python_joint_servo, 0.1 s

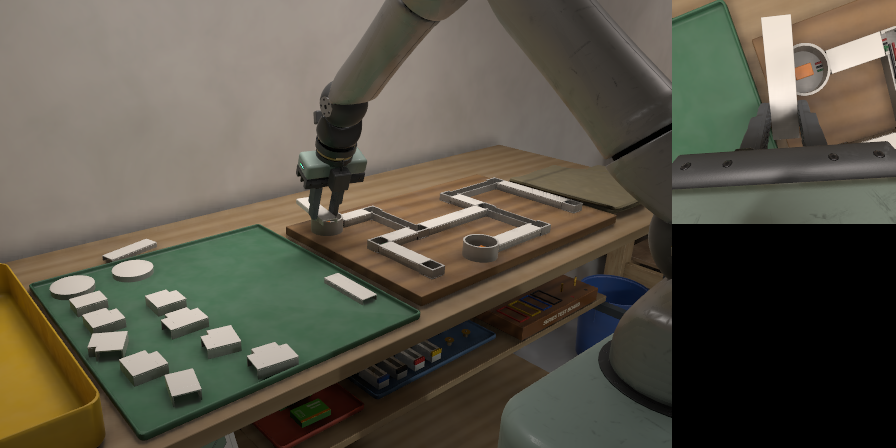R joints -9 40 -11 93 4 27 12, 679 -10 83, 35 -8 -93, -24 -97 0, 29. Torso joints 513. Camera -166 642 477, 72 -58 -37, -63 -78 1
arm.servo_j([-0.151, 0.707, -0.192, 1.623, 0.073, 0.469, 0.213])
arm.gripper.move(0.029)
torso.move(0.513)

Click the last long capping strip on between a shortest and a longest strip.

arm.servo_j([-0.142, 0.725, -0.270, 1.594, 0.090, 0.506, 0.307])
arm.gripper.move(0.020)
